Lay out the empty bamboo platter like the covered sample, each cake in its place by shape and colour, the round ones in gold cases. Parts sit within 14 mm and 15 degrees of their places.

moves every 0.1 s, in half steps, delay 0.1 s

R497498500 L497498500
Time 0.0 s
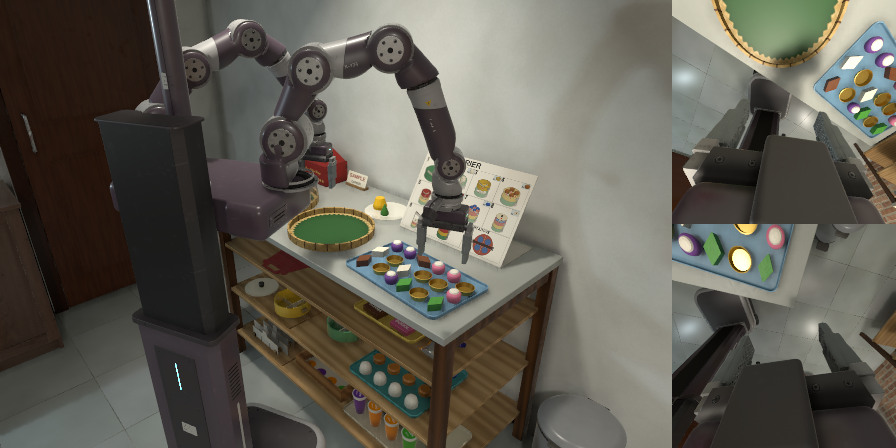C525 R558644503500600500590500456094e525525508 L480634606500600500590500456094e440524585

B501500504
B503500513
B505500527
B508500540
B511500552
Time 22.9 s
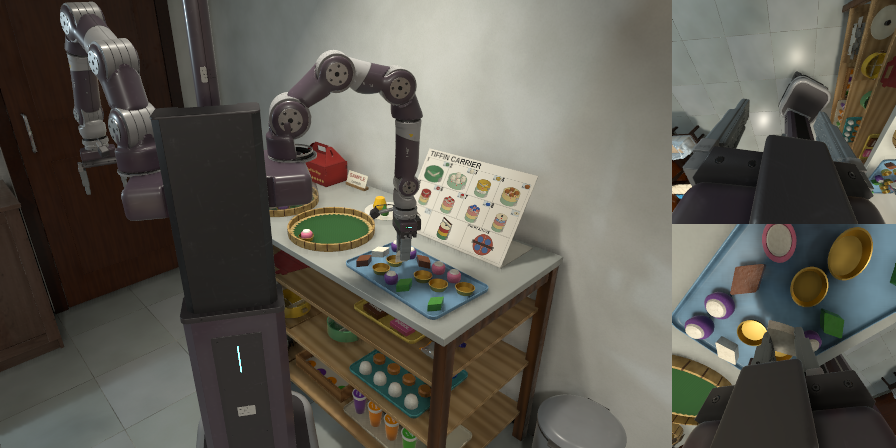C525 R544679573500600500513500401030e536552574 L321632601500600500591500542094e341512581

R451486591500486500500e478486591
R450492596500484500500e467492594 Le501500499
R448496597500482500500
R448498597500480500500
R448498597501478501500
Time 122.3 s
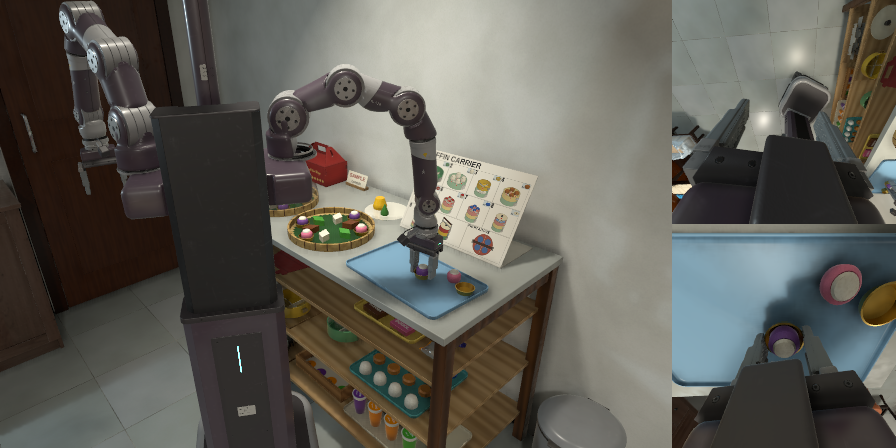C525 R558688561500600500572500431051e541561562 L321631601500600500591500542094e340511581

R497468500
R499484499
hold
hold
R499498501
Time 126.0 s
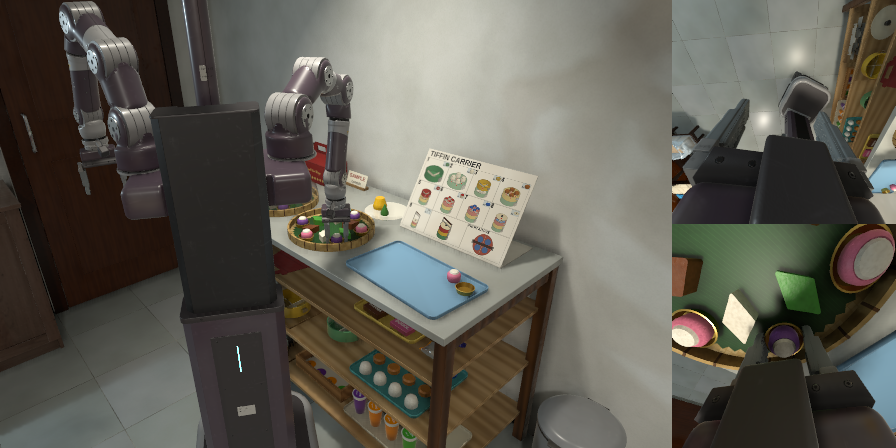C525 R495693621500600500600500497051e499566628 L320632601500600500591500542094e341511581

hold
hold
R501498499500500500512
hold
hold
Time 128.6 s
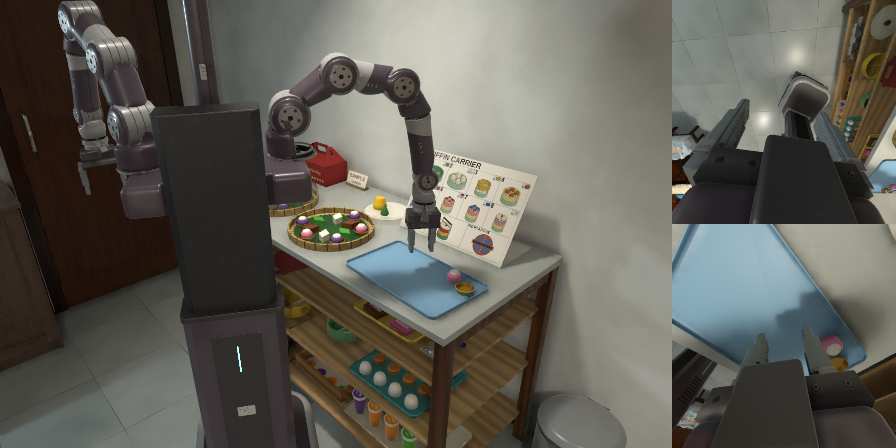C525 R563678571500600501600500506050e540555569 L320632601500600500591500542094e340511582

R583508437499498499500
R576514441
R558518454499498499500
R537520472
R516518488
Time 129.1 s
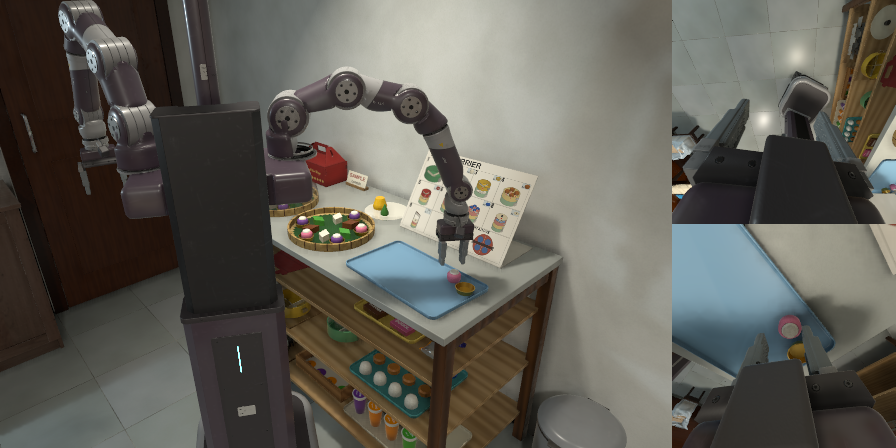C525 R580682559499600500600501508050e544566560 L321631601500600500591500542094e340511582

R504510496
hold
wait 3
R497498500
hold
hold
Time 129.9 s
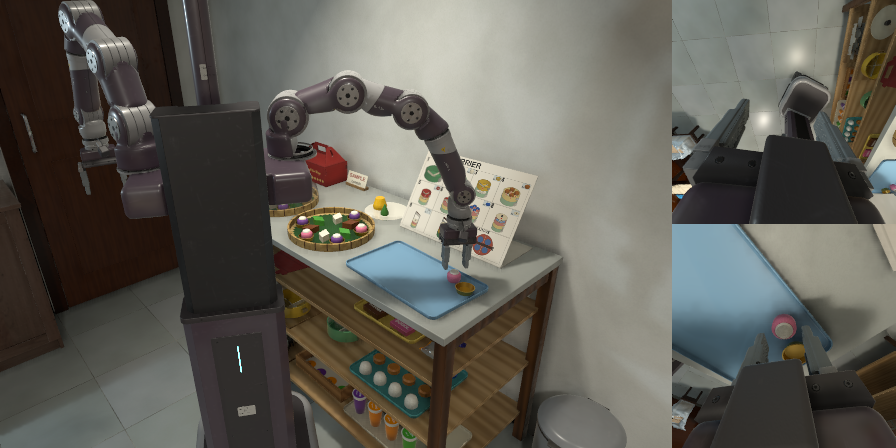C525 R581684558500600500600500508050e544567560 L321631601500600500591500542094e340511582

R497508500
R499520499
R499530499
R500532500
R499524499
R499512499500500500486
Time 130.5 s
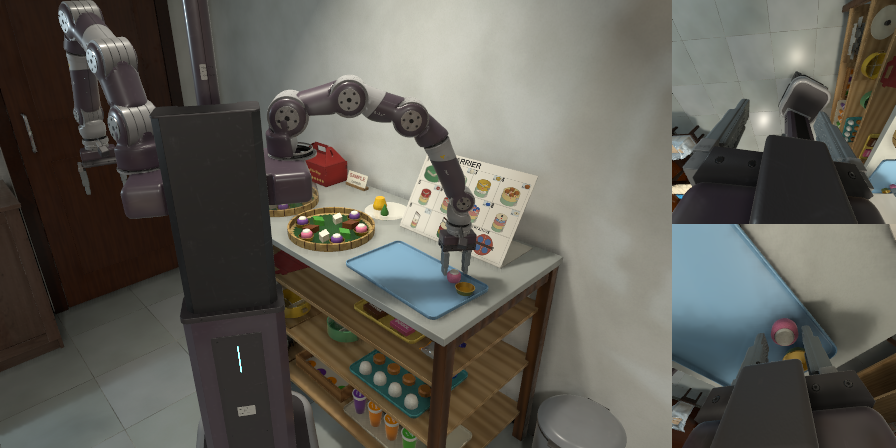C525 R581690558500600500600500508050e544574560 L321631601500600500591500542094e340511582

R499504499
R499502501
hold
hold
hold
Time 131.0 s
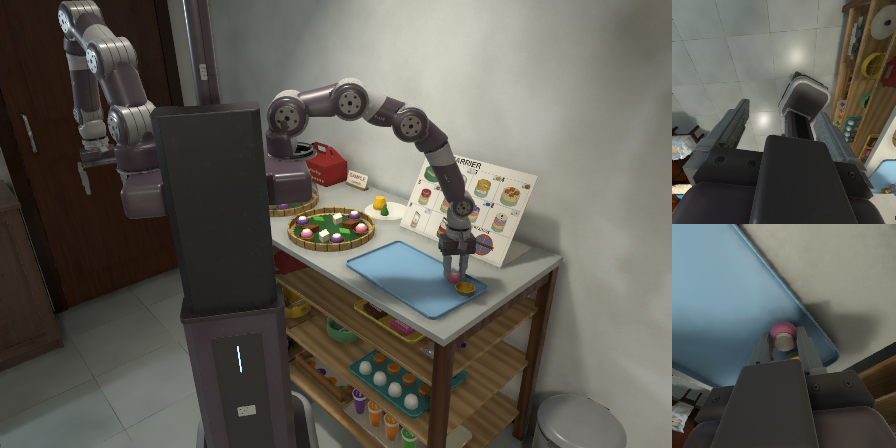C525 R581692558500600500600500508036e544575560 L321631601500600500591500542094e340511582

R497496500
R499490499
R499480499
R499462499
R499448496500496500500
R507446472500488500500
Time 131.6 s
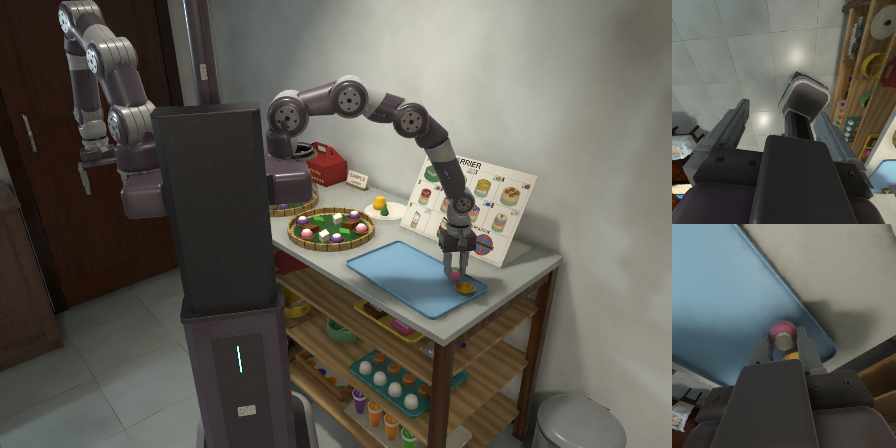C525 R581686558500600500600500508036e544568560 L321631601500600500591500542094e340511582

R515456448500478500500
R517476436500474500500
R517494438500476500500
R510508455500486500500
R505510473500492500500
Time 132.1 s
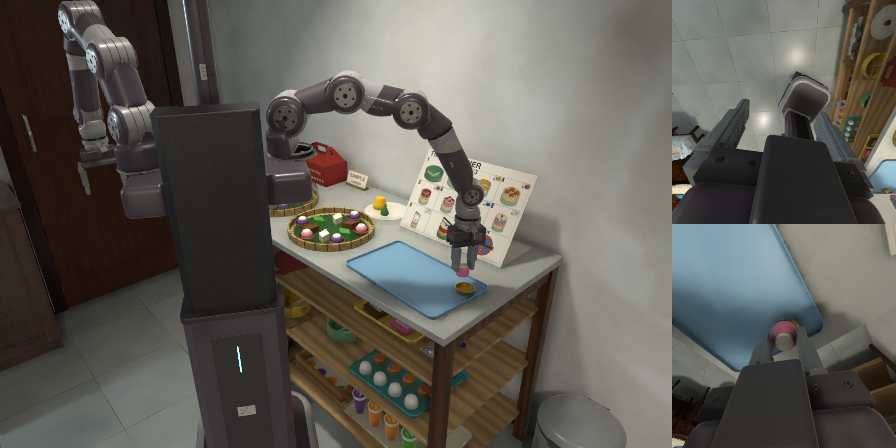C525 R585680545500600500597500526036e543567551 L321631601500600500591500542094e340511582

R500506489
hold
hold
hold
R500512500
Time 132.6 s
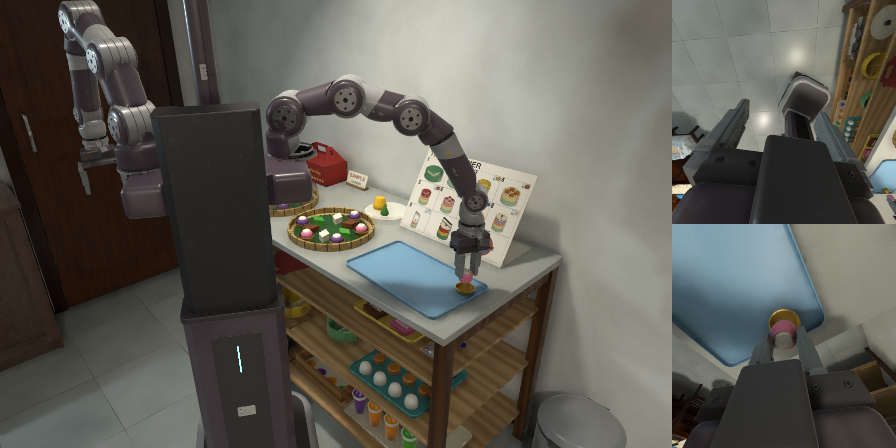C525 R585681543500600500596500528036e543568550 L321631601500600500591500542094e340511582

R501526501
R500538500
R500538500
R497530500
R499518501
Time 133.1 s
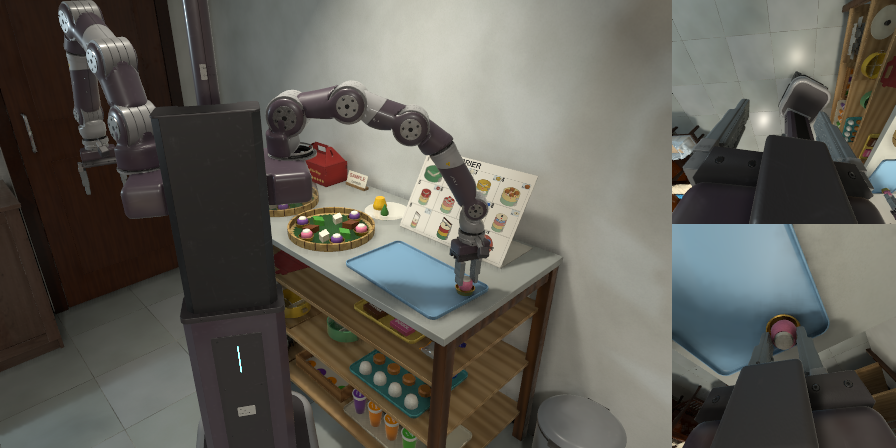C525 R585689543499600500596501528036e543577550 L321631601500600500591500542094e340511582

hold
R497500500500500500525
hold
hold
R500498500
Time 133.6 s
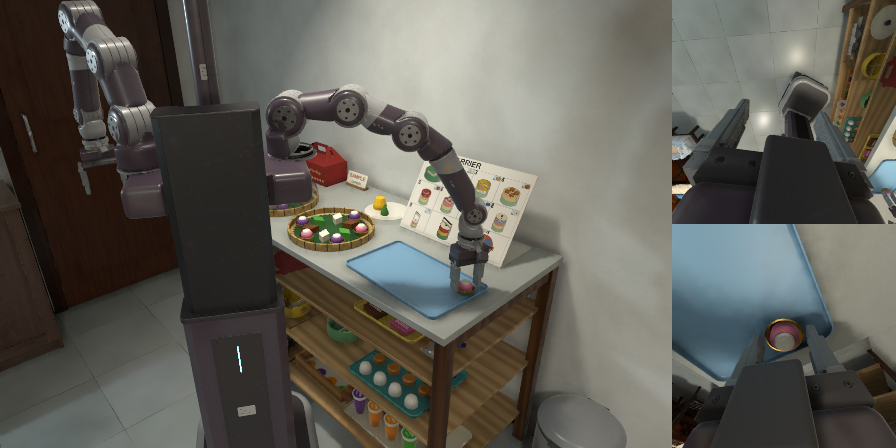C525 R585691543499600500596500528061e543579550 L321631601500600500591500542094e340511582

R500500500
R499508501
R497516500
R497514500
hold
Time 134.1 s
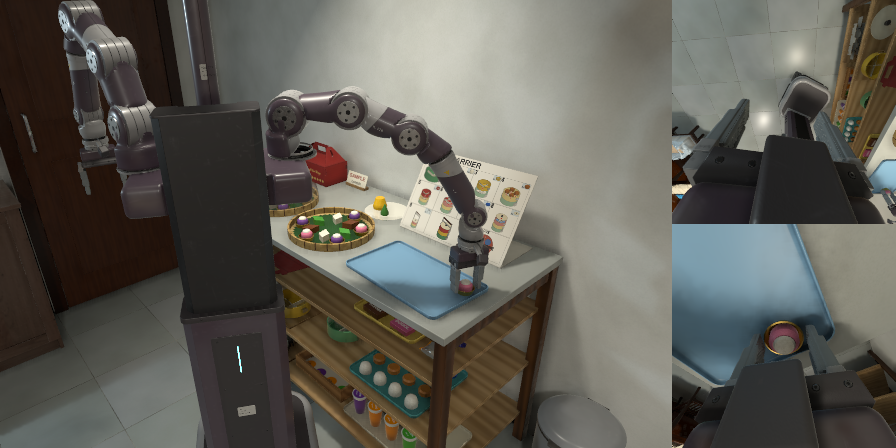C525 R585693543499600500596501528061e543582550 L321631601500600500591500542094e340511582

hold
R499498501499500499497
R499498501500500500496
R497498500500500500497
hold
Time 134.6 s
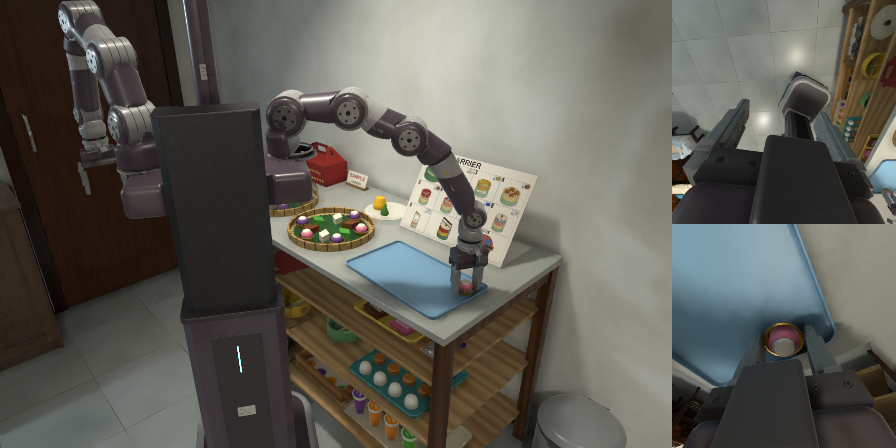C525 R585693543500600500596500528055e543582550 L321631601500600500591500542094e340511582

R499498499500500500497
hold
R499498501501500499497
R499498501
R497496500
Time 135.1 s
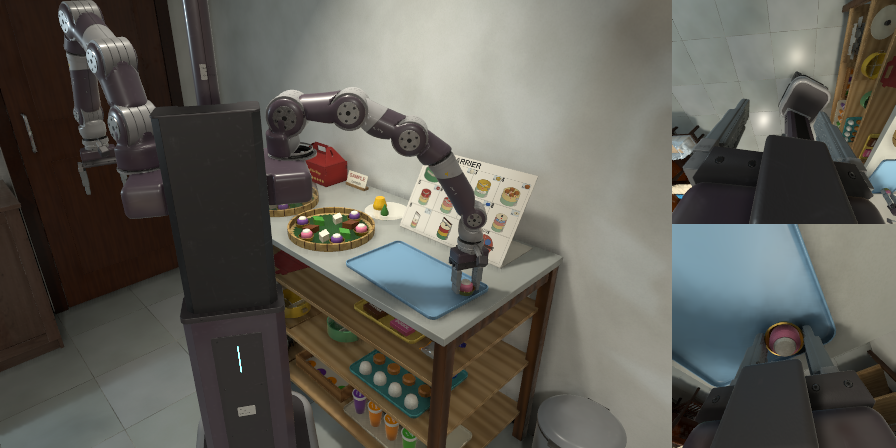C525 R585693543500600500596500528052e543581550 L321631601500600500591500542094e340511582

R497488500
R500478500
R500462500
R497450500
R497452500
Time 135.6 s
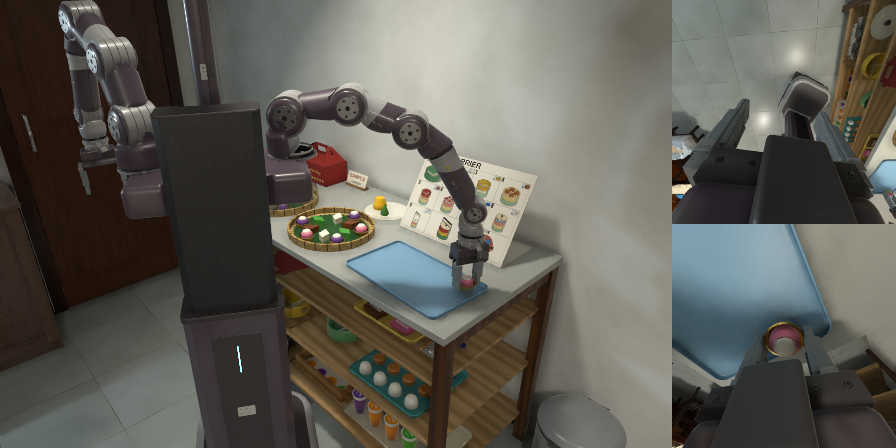C525 R586687543500600500596500528052e543574550 L321631601500600500591500542094e340511582

R497466500
R499482501
hold
hold
hold
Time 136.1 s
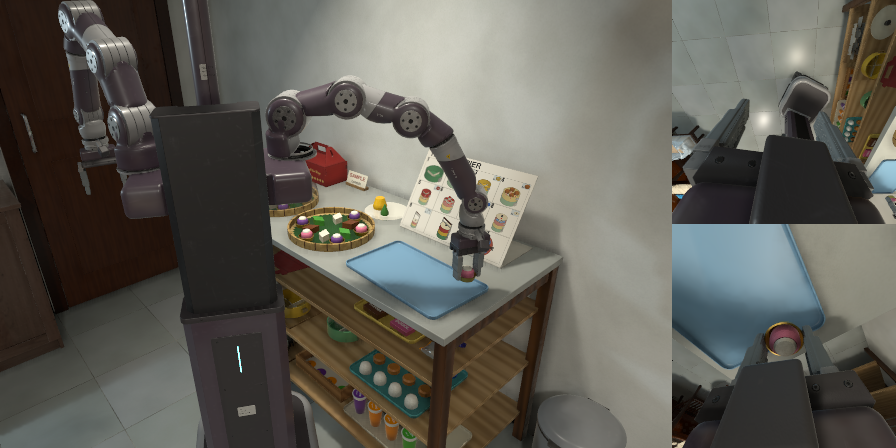C525 R585682543500600500596500528052e543570550 L321631601500600500591500542094e340511582

R497496500
R491486508
R481476523
R463474548
R445478570499500501500
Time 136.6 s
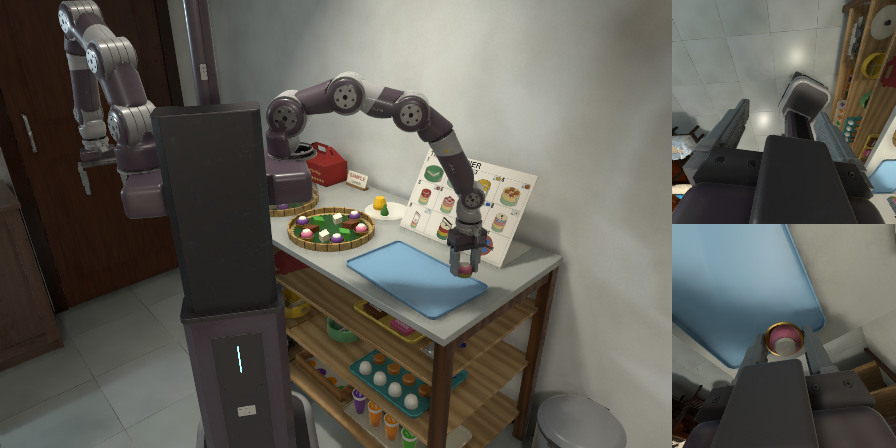C525 R582679548500600500596500528052e543564553 L321631601500600500591500542094e340511582

R434486585
R433492589
R433496589
R431498588
R430498589
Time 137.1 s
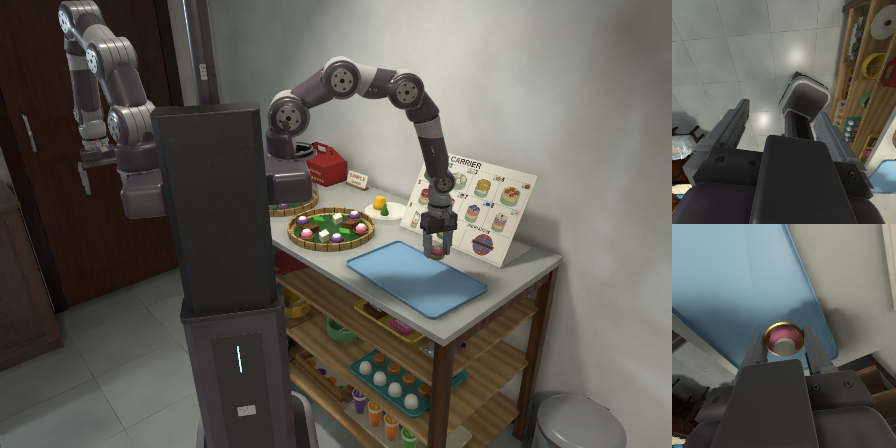C525 R565677570500600500596500528052e540554569 L321631601500600500591500542094e340511582

R431498588
R431500591
R431500591
R431498588
R431498588
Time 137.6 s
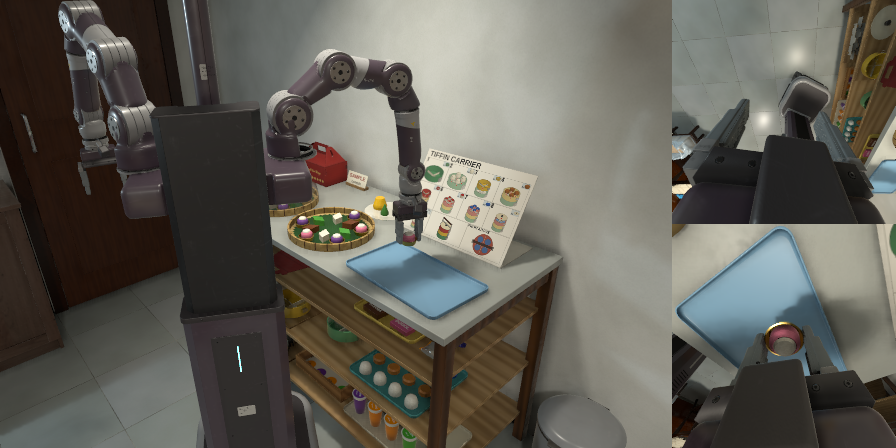C525 R548677593500600500596500528052e533551588 L321632601500600500591500542094e340511582

R433500589
R433500589500500500500
R433498589
R433498592
R431498591
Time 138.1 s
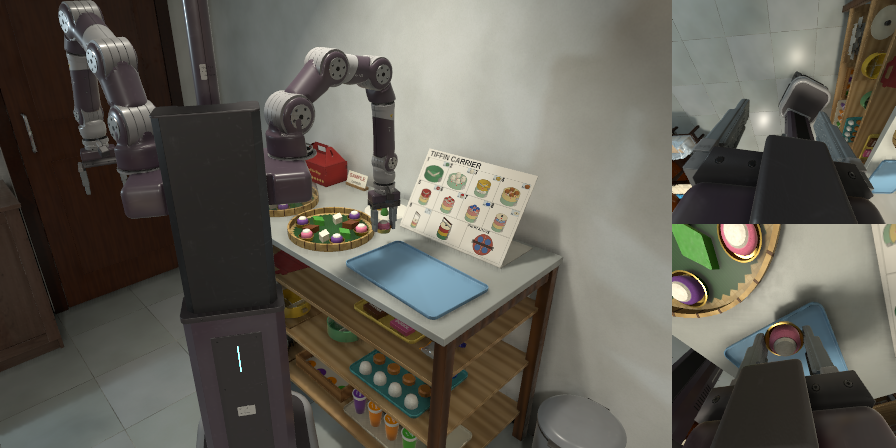C525 R531677617500600500596500528052e521551609 L321632601500600500591500542094e340511582

R433498589
R433498589
R433500589
R433500589
R431498591
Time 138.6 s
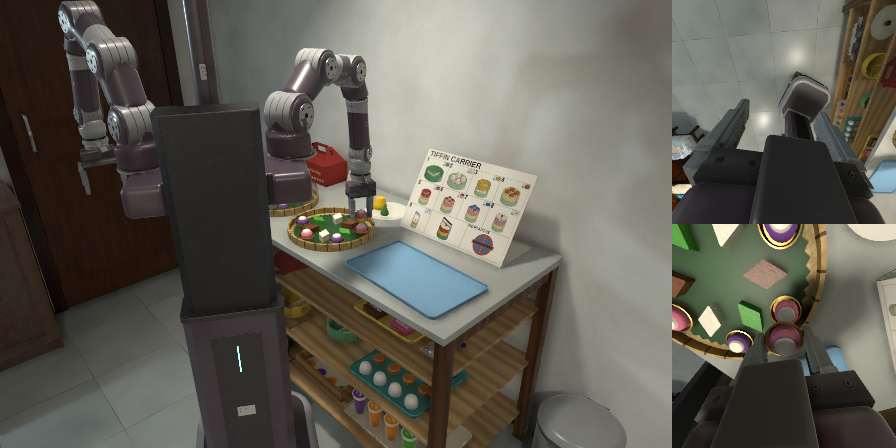C525 R513677640500600499596500528052e504552625 L320632601500600500591500542094e340511582

R431498591
R433498589
R433500589
R433502589
R434510588
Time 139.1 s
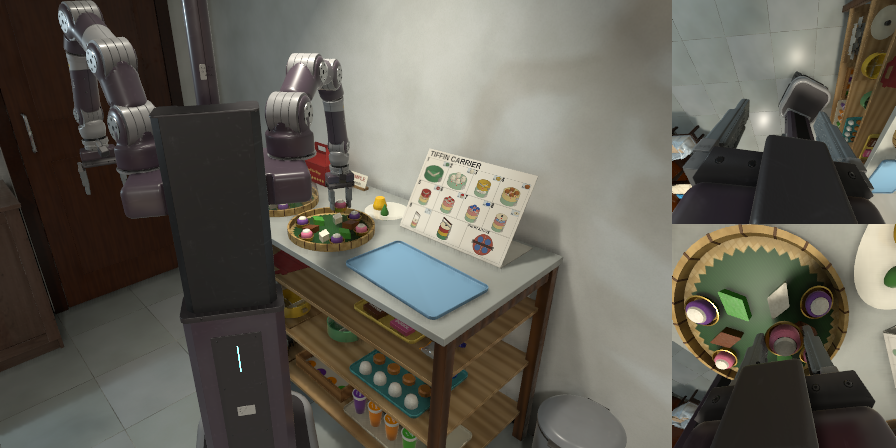C525 R496677663500600499596500528052e488557635 L320632601500600500591500542094e340511582

R440518583
R451536565
R466548543
R484554521
R495548507
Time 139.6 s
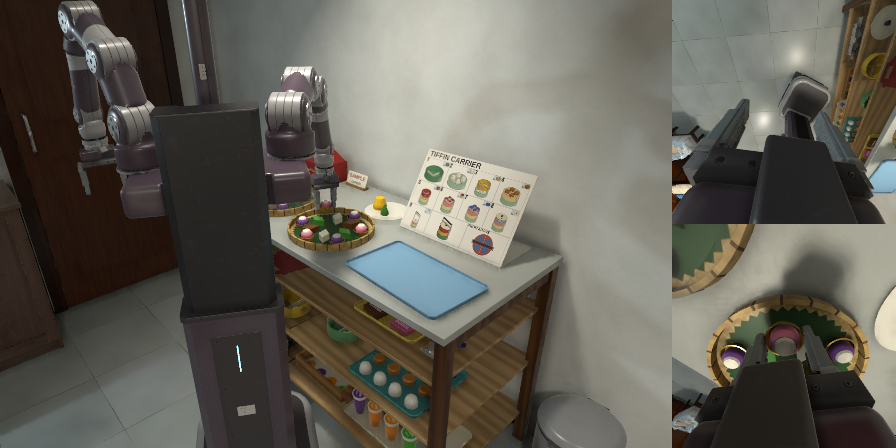C525 R485687677500600499596500528051e479572639 L320632601500600500591500542094e340510582

R501536501
R501522499
R501510499
hold
hold
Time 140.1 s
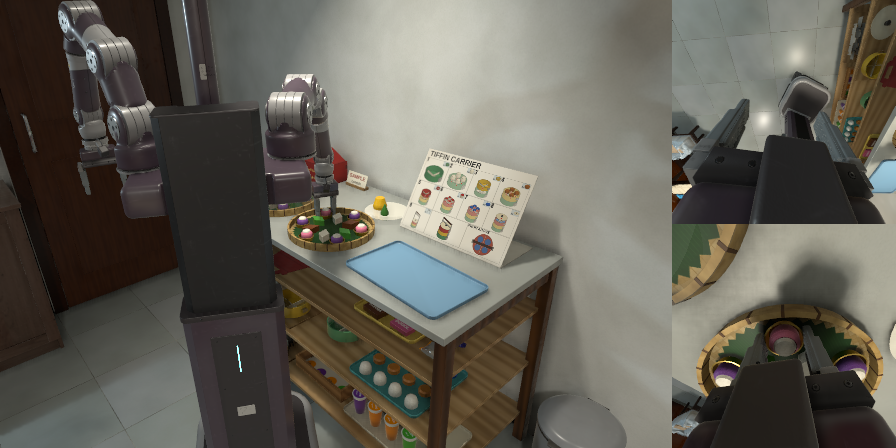C525 R486693677500600500596500528051e479577639 L320632601500600500591500542094e340510582

hold
R500500500500500500512
hold
hold
hold
R500494497
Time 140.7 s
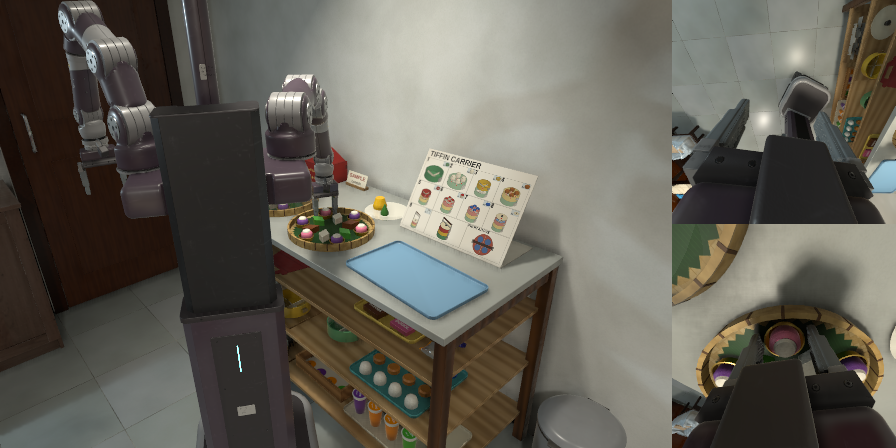C525 R486693678500600500596500528063e479578639 L320632601500600500591500542094e340511582

R500480497
R503460500501502499500
R514438503504508499500
R530426505510514499500
R550438513514522498500
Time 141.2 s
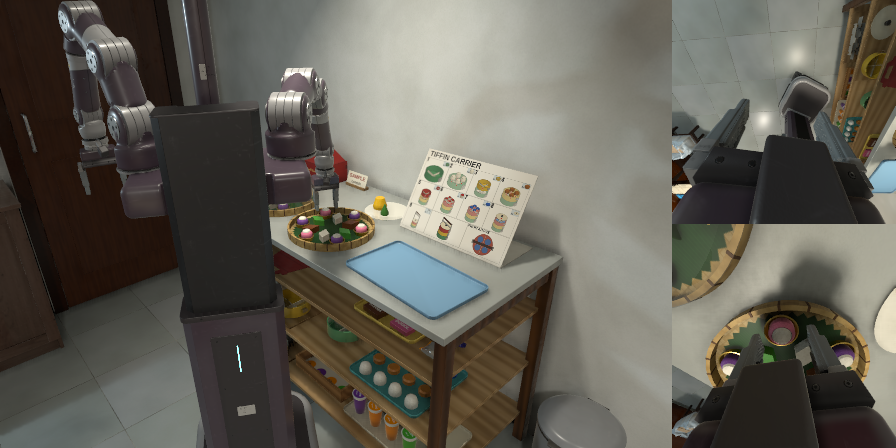C525 R488682679501600504597498523063e481566639 L320632601500600500591500542094e340511582

R564462517517530498495
R571480518520532498500
R570488520521532497500
R569492521521532497500
R567494520521532497500
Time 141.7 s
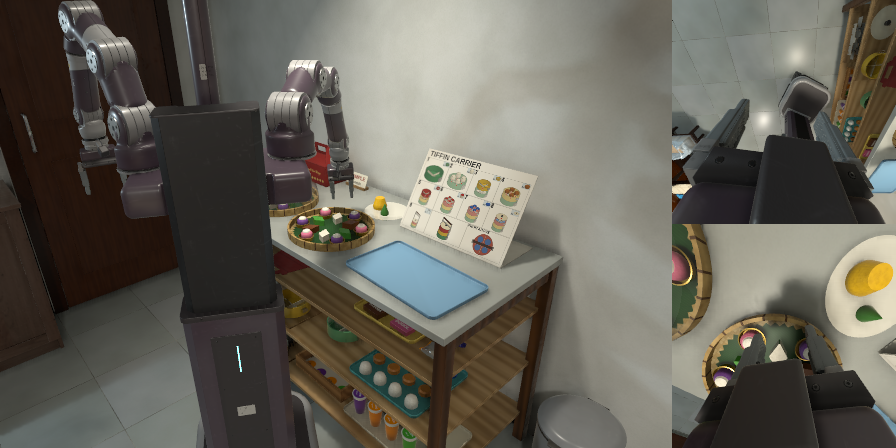C525 R506676684506598520600495495058e490561636 L320632601500600500591500542094e340511582

R569496518523530495500
R569496518524530497500
R571496518524530497500
R576496520524530497500
R578498520521528497500
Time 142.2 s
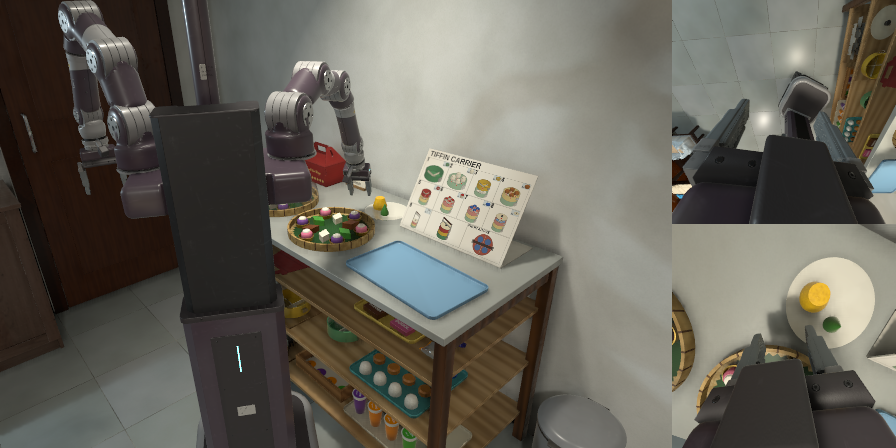C525 R524675689517591537594496467058e498565633 L320632601500600500591500542094e340511582

R576500517520526498500
R562502514514520498500
R544502509509512498500
R524500502504506499500
hold
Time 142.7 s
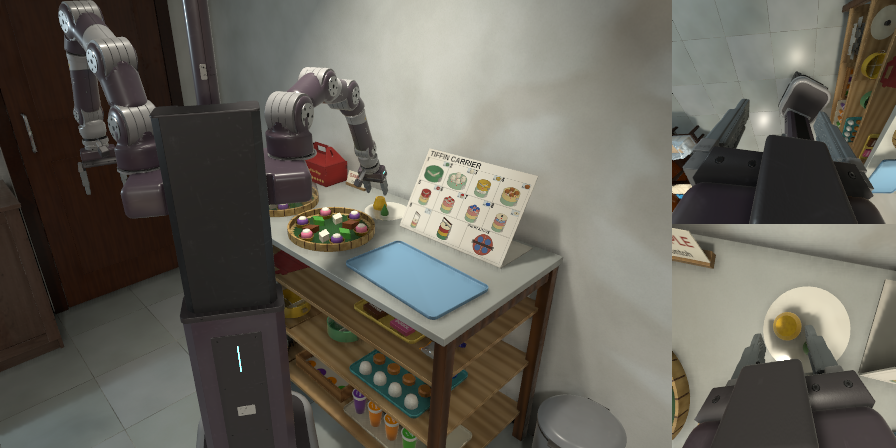C525 R537676693524587543588500453058e504571631 L321632601500600500591500542094e340511582

R503496497501500499500
R500498497
hold
hold
R503506503
R504516507
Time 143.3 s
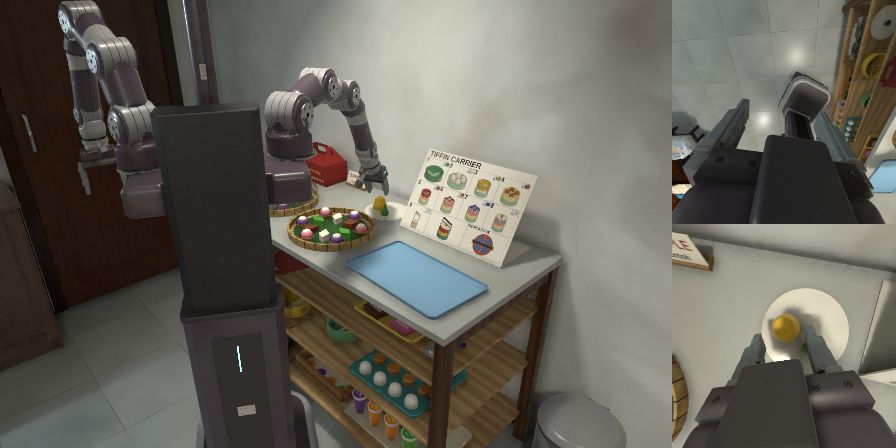C525 R538676693524587544588500453058e504571631 L321632601500600500591500542094e340511582

R507532513
R509540519
R511538517
R509530513
R505518509
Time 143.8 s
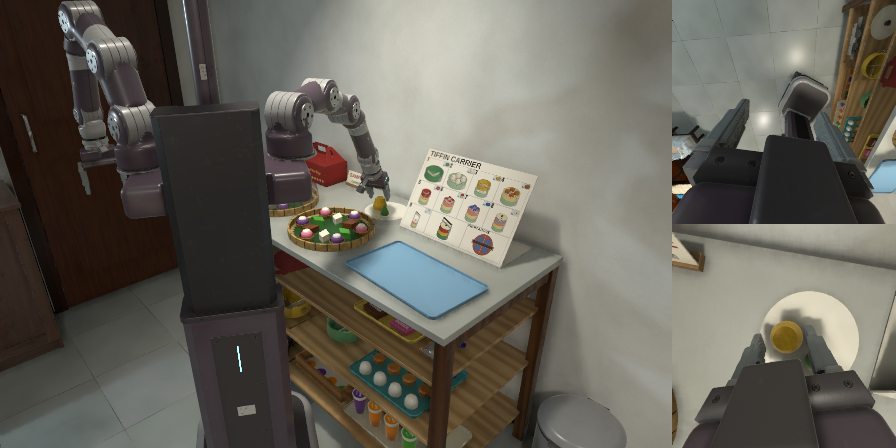C525 R540685697524587543588500452058e503585630 L321632601500600500591500542094e340511582

R503510506501500501482
R503502503
R501502499
hold
R499500499
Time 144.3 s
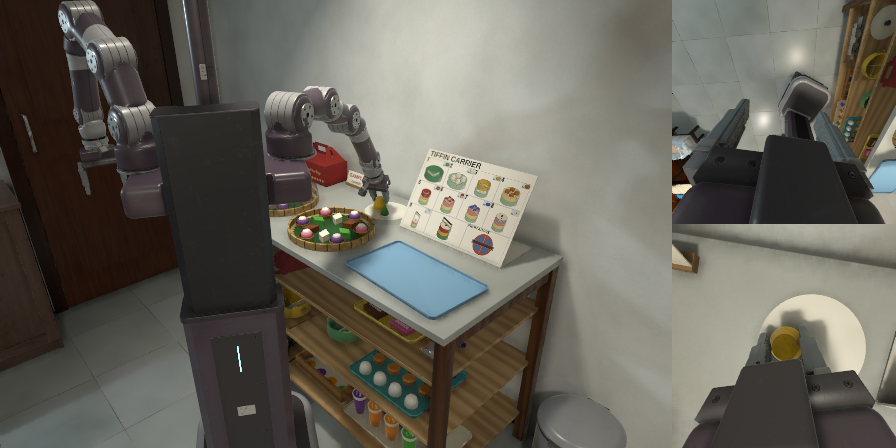C525 R541688699523587544588500452041e503589630 L320632601500600500591500542094e340511582

hold
hold
R500492497
R500482497
R499468499
R499454499
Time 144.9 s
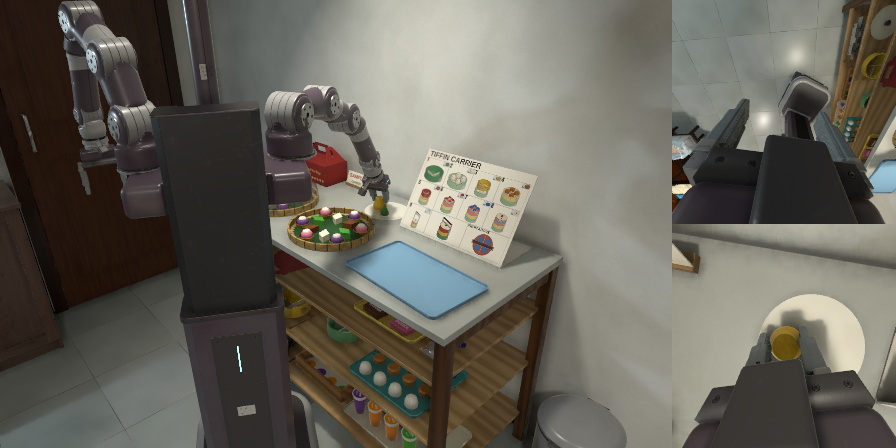C525 R541686699523587544588500452041e504585631 L321632601500600500591500542094e340511582

R496444493
R494444484
R494456484
R493472487
hold
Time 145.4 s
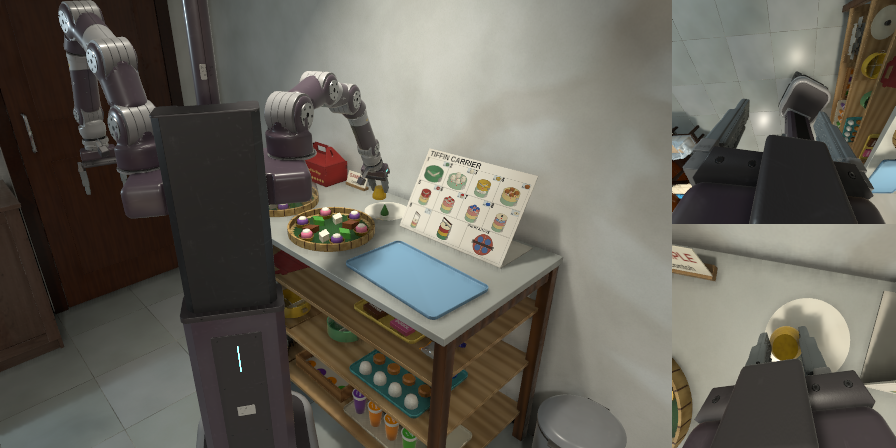C525 R540674696524587544588500452041e504571631 L320632601500600500591500542094e340511582

hold
R500498497
hold
hold
hold
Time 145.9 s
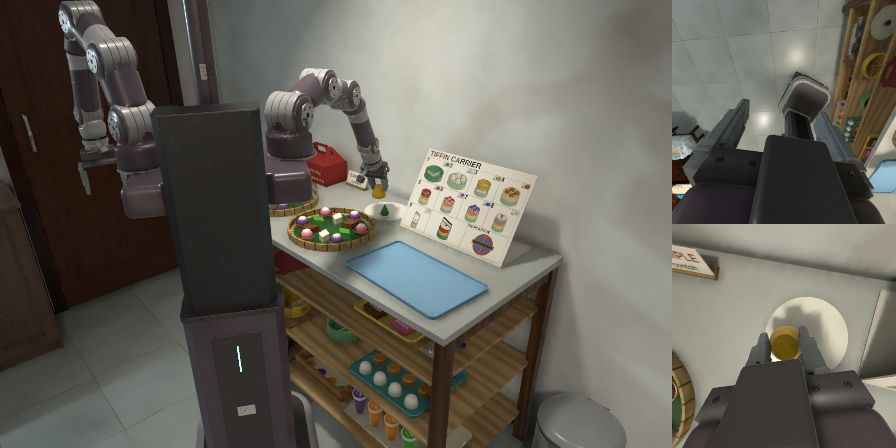C525 R539674696523587544588500452041e504570631 L321632601500600500591500542094e340511582

hold
hold
hold
hold
hold
R488492487500498497500
